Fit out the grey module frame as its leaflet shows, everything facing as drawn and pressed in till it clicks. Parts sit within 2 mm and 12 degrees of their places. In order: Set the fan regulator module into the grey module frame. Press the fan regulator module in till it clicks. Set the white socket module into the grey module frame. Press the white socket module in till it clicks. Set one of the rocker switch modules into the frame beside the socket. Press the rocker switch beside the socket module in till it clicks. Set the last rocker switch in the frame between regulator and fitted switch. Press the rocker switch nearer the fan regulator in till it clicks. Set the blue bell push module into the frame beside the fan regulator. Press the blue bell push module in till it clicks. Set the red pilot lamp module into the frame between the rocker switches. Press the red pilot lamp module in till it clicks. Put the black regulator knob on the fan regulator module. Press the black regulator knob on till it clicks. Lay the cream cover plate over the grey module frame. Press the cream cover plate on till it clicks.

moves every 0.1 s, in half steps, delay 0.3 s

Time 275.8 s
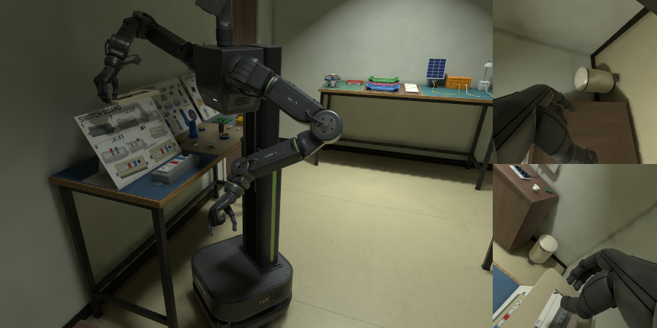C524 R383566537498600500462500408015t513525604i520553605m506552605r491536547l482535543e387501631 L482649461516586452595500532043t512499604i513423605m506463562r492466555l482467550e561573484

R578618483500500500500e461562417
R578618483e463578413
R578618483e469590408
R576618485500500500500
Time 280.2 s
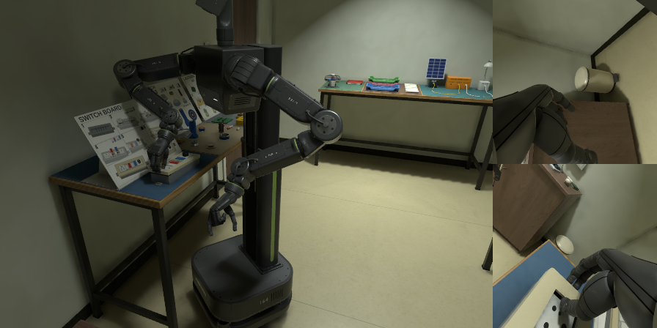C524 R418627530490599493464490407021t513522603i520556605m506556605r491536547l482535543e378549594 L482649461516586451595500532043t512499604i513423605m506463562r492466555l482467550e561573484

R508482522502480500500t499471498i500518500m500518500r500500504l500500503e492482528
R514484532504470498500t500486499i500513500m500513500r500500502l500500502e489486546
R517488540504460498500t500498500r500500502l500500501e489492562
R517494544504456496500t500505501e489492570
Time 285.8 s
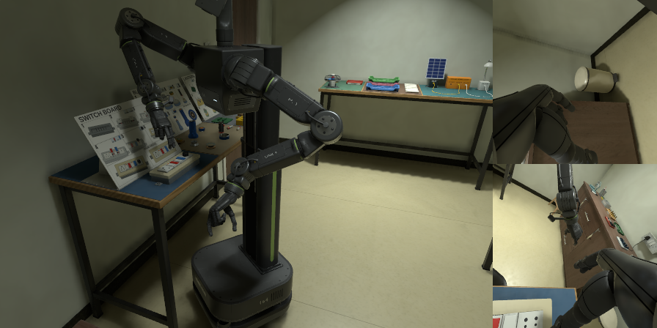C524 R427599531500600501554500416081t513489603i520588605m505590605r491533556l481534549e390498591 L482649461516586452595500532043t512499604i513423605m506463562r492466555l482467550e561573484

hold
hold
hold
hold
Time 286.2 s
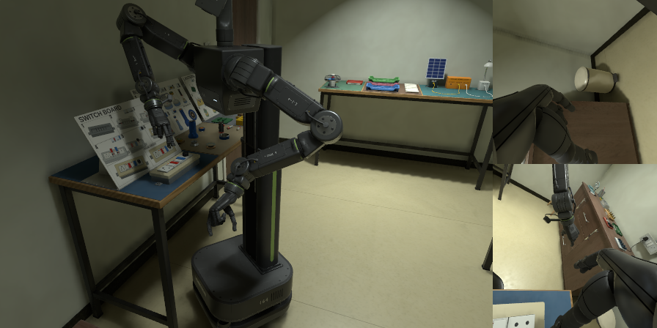C524 R427598530500600500554500416081t513489603i520588605m505590605r491533556l481534549e391497591 L481649461516586452595500532043t512499604i513423605m506463562r492466555l482467550e561573484

hold
hold
hold
hold
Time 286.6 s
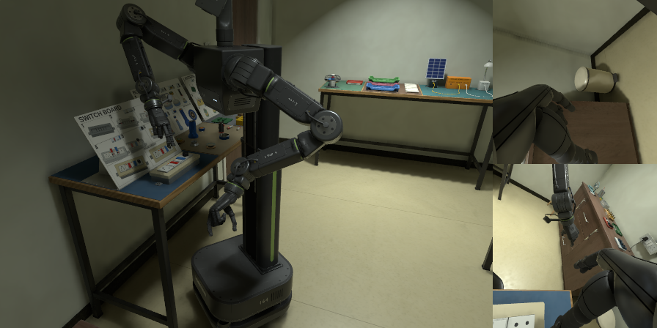C524 R427598530500600500554500416081t513489603i520588605m505590605r491533556l481534549e391498591 L482649461516586452595500532043t512499604i513423605m506463562r492466555l482467550e561573484

hold
hold
hold
hold
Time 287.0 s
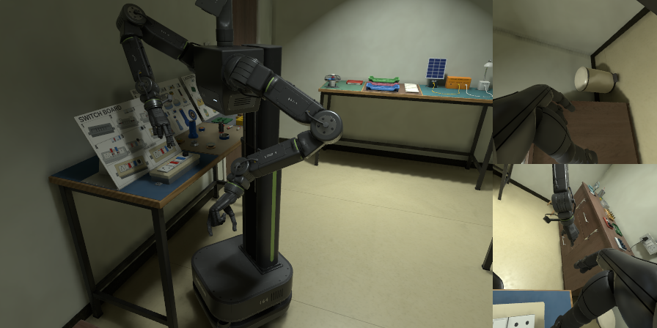C524 R427598530500600500554500416081t513489603i520588605m505590605r491533556l481534549e391498591 L482649461516586452595500532043t512499604i513423605m506463562r492466555l482467550e561573484

done
